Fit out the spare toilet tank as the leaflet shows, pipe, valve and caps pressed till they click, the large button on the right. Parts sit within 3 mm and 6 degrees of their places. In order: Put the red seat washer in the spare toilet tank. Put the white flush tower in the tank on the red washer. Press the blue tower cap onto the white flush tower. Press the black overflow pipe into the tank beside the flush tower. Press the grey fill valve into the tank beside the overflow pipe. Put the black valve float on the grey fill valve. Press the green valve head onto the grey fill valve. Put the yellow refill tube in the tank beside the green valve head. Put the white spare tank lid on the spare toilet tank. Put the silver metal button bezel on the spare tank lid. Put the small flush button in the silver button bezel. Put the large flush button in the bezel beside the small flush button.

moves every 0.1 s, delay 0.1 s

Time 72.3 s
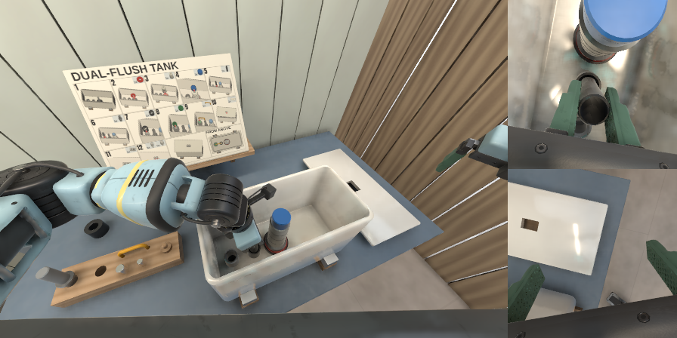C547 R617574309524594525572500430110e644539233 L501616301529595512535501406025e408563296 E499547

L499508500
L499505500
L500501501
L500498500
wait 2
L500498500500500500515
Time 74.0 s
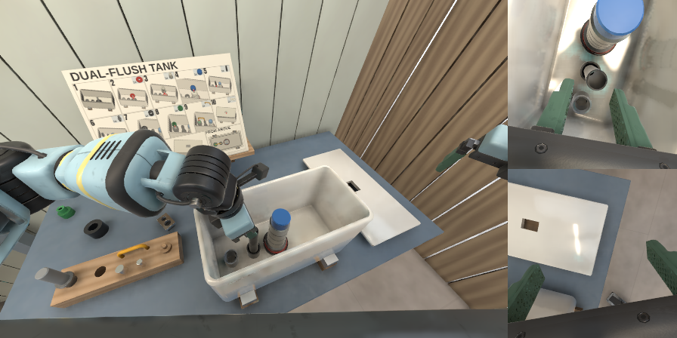C548 R617574309524594525572500430110e644539233 L495598300527595512541500409041e403552296 E499547

L451478500495486503500
L449484503495485503500
L447491506495484503500
L447497508495484503500
L447501508495485504500e466496467
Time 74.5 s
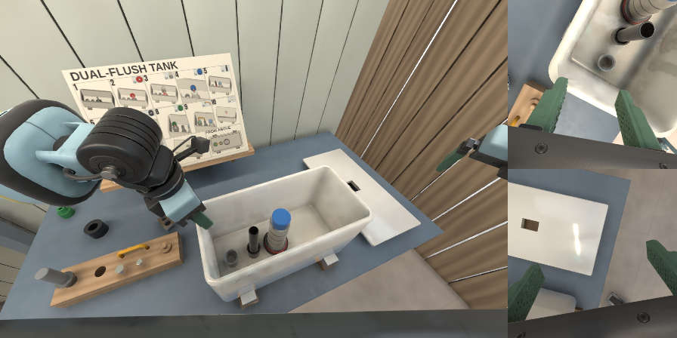C548 R617574309524594525572500430110e644539233 L468587301520597511564495423052e382545283 E499547

L446504506495485504500e469496465
L446506502495485503500e472499463
L447509497495486503500e472501460
L448511493496486503500
L449511488496486503500
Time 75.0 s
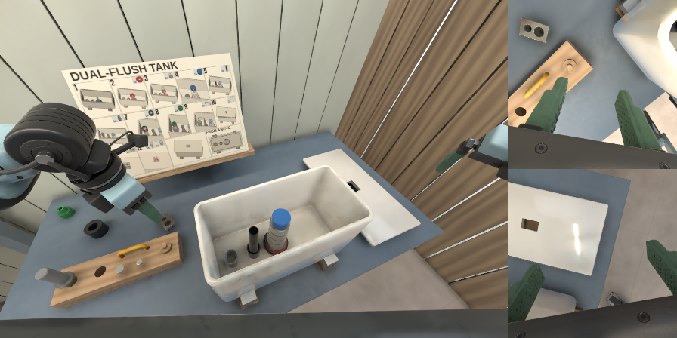C548 R617574309524594525572500430110e644539232 L436590302512599505585493447052e362545258 E499547

L450512485496486503500
L450512484496486503500
L451512482495486503500
L451512481495485503500
L451512481495485503500
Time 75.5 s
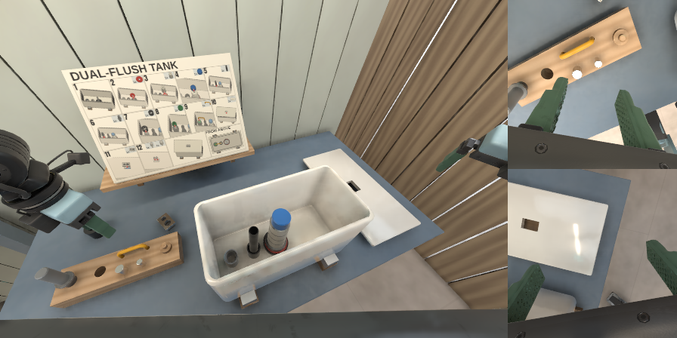C548 R617574309524594525572500430110e644539233 L411596295507600500595494470052e355545239 E499547

L452512481496486503500
L452512481496486503500
L452513480495485503500
L453514480495485503500
L463517485497489503500e501498482
